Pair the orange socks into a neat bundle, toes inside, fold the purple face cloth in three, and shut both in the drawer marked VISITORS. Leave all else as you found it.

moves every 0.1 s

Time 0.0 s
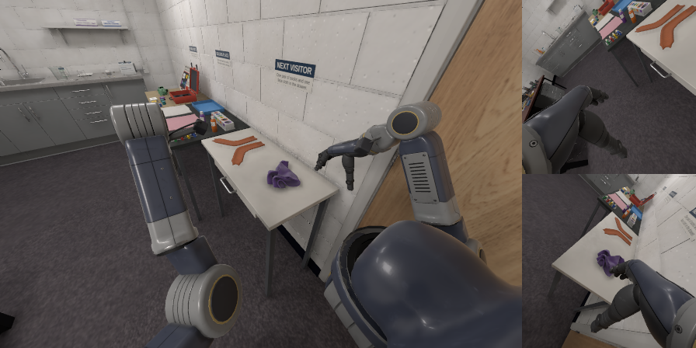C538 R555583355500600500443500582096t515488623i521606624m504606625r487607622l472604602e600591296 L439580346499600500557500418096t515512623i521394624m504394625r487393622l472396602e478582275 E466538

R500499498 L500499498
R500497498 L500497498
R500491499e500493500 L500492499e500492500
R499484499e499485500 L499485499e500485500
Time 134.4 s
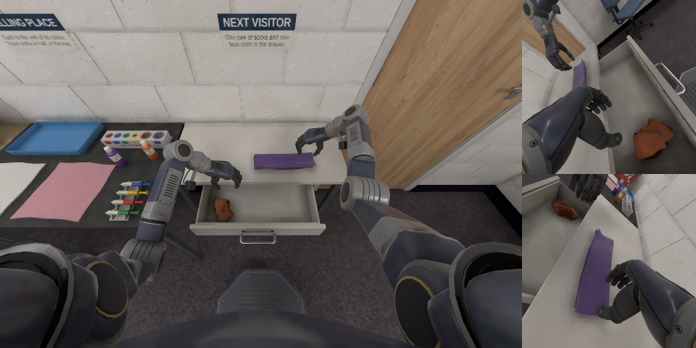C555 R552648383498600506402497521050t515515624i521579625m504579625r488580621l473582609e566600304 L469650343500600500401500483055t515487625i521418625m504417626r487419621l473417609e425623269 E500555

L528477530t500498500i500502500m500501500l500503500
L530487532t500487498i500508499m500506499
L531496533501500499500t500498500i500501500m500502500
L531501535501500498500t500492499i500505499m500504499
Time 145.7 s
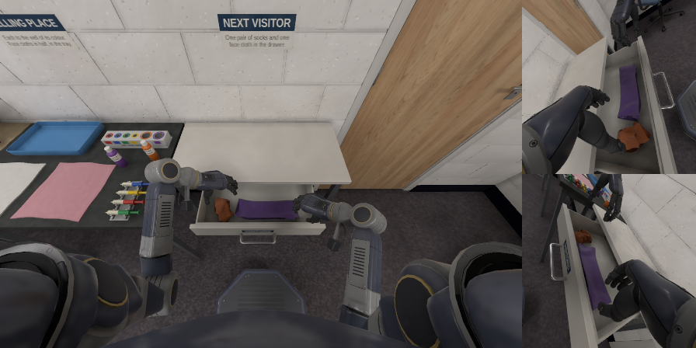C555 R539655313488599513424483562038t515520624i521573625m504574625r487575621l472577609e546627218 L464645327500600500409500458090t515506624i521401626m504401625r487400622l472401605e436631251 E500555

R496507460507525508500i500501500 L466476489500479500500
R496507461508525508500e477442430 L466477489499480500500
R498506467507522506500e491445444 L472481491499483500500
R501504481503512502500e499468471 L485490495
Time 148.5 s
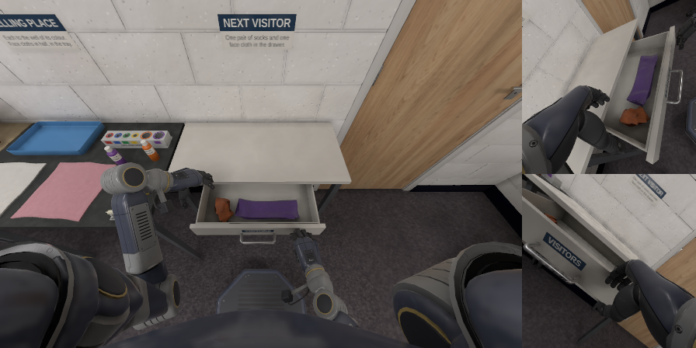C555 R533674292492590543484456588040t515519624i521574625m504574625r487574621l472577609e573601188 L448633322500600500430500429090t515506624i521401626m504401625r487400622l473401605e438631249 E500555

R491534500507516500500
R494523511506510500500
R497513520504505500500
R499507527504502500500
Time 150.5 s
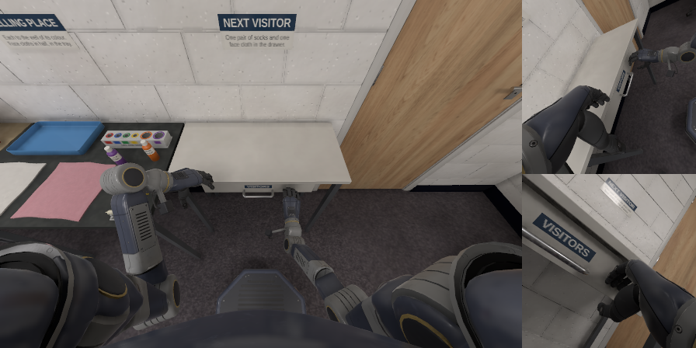C555 R530692352500559581500419559041t515519624i521574625m504575625r487574621l472577609e554632243 L448633322500600500430500429090t515506624i521401626m504401625r487400622l473401605e438631249 E500555

R501500507
R500500505
R500500503m500501500
R500500502
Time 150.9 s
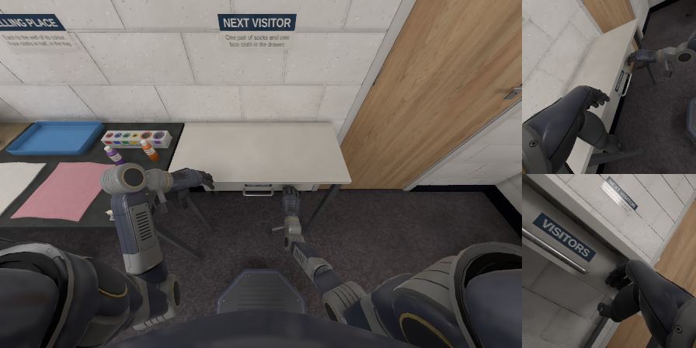C555 R530692354500559581500419559041t515519624i521574625m504575625r487574621l472577609e553632245 L448633322500600500430500429090t515506624i521401626m504401625r487400622l473401605e438631249 E500555

R501500502
R501500502
R500500502
R500500503m499501501
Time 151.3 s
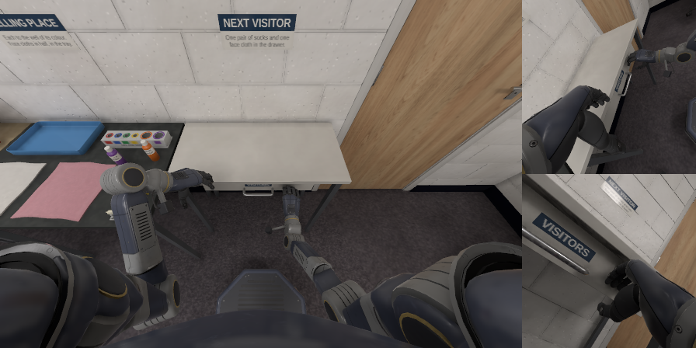C555 R530692355500558581500419558040t515519624i521573625m504574625r487574621l472577609e553632246 L448633322500600500430500429090t515506624i521401626m504401625r487400622l473401605e438631249 E500555

hold
R501500504
hold
R501501505499500500500i501503500
Rm500504501
R500501505
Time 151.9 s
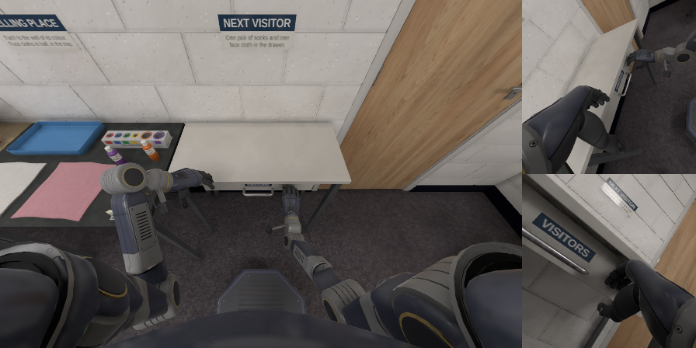C555 R530691356500558582499418558038t515519624i521572625m504572625r487574621l472577609e552632247 L448633322500600500430500429090t515506624i521401626m504401625r487400622l473401605e438631249 E500555

Ri500504501
Rm500505501
Ri500505501m500506501
hold
R501498497497500500500i500506501m500507502
R502492483494500500500
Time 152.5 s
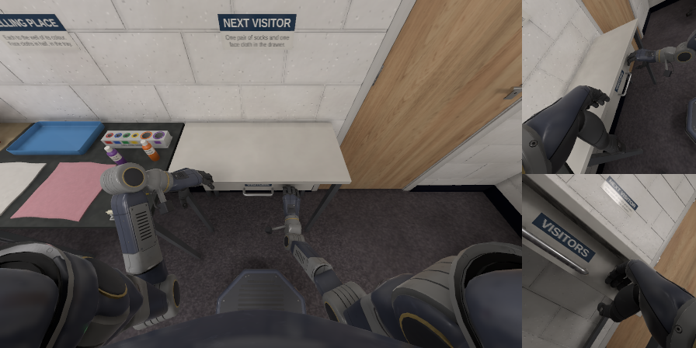C555 R530691354500560580500420560043t515519624i521576626m504577626r487574621l472577609e553632245 L448634322500600500430500429090t515506624i521401626m504401625r487400622l473401605e438631249 E500555

R503487470492500500500
R504485463492500500500i500498500m500498499
R502487471494499500500i500497500m500496499
R501494486m500496499
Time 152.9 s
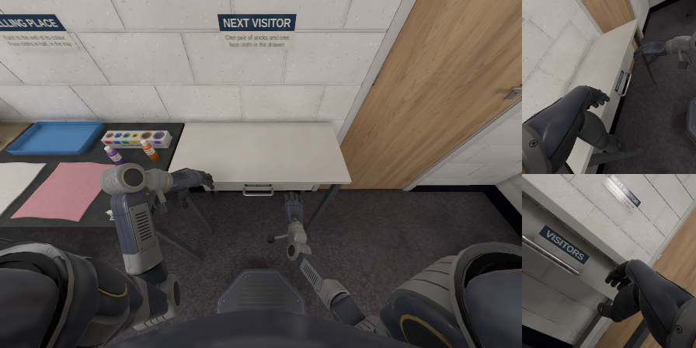C555 R531686341500568574499426568042t515519624i521576626m504576626r487574621l472577609e561630228 L448633322500600500430500429090t515506624i521401626m504401625r487400622l473401605e438631249 E500555

R500499497i500498499
R500500499t500497500i500502499m500502499r500504500l500503500e496500498
R503491491497500500500t500489501i500511500m500511500r500512500l500512500e499496484
R508481479493499500500t500481500i500519500m500519500r500518501l500516498e504490468
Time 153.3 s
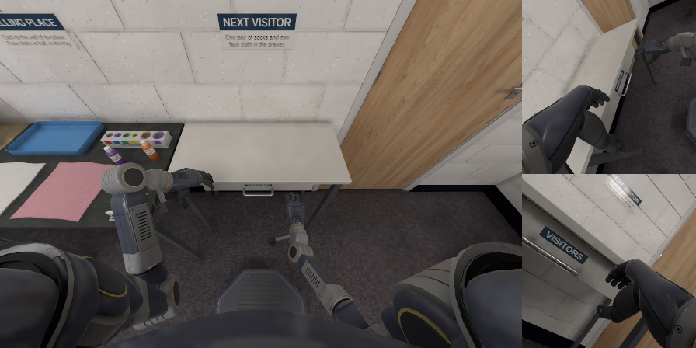C555 R532683338500570571499429570054t515512625i521582626m504581625r487582622l472586610e561629224 L448634322500600500430500429090t515506624i521401626m504401625r487400622l473401605e438631248 E500555

R511473475490498500500t500479500i500521500m500521500r500521500l500516496
R513468478489498500500l500510496
R513466481489497499500l500507497
R513467483490496499500
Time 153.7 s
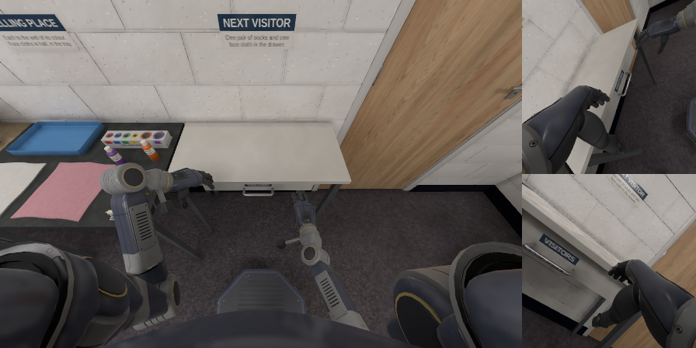C555 R537670329498581558495442581090t515494624i521599625m504599625r487600622l472598606e557622207 L447633322500600500430500429090t515506624i521401626m504401625r487400622l473401605e438631249 E500555

R513466483490496500500e452483476
R514464483489497500500e445484486
R511473486491498500500e461489495
R506489493e485496499
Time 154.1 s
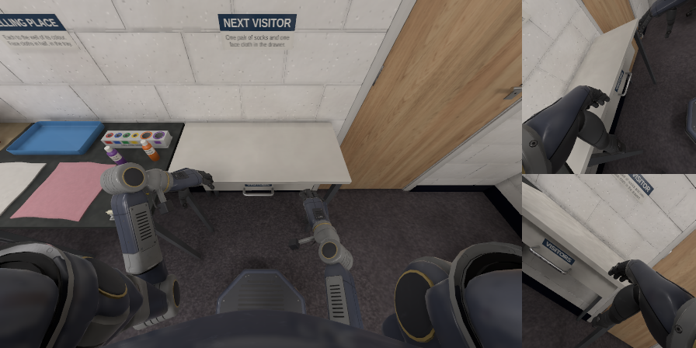C555 R542659322496588547492453588090t515494624i521599625m504599625r487600622l472600605e538615200 L448633322500600500430500429090t515506624i521401626m504401625r487400622l473401605e438631249 E500555

hold
hold
hold
R500500499
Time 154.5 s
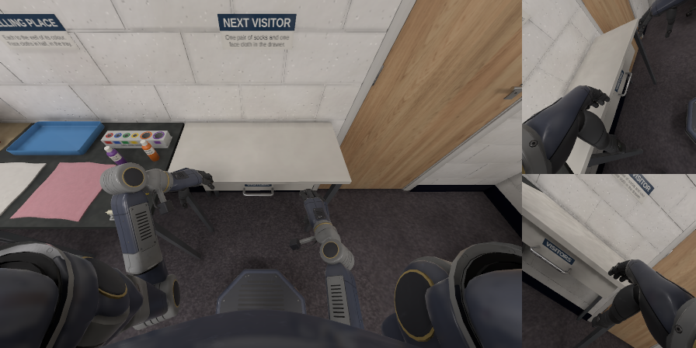C555 R543658322496588547492453588090t515494624i521599625m504599625r487600622l472600605e537615200 L448633322500600500430500429090t515506624i521401626m504401625r487400622l473401605e438631249 E500555

hold
hold
hold
hold
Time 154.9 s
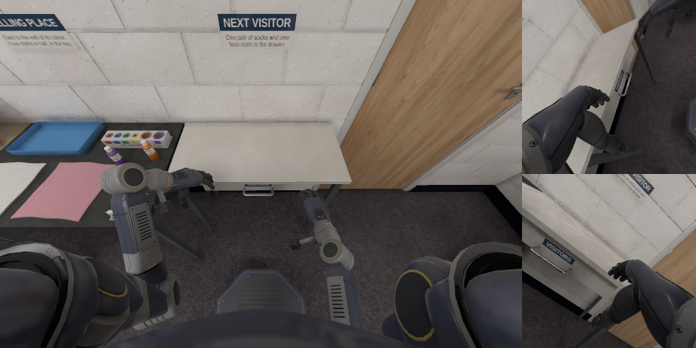C555 R543658322496588547492453588090t515494624i521599625m504599625r487600622l472600605e537615200 L448633322500600500430500429090t515506624i521401626m504401625r487400622l473401605e438631249 E500555

hold
hold
hold
hold
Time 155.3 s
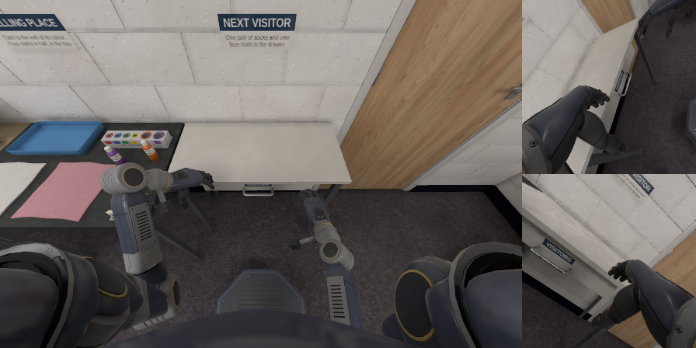C555 R542658322496588547492453588090t515494624i521599625m504599625r487600622l472600605e537615200 L448633322500600500430500429090t515506624i521401626m504401625r487400622l473401605e438631249 E500555

done
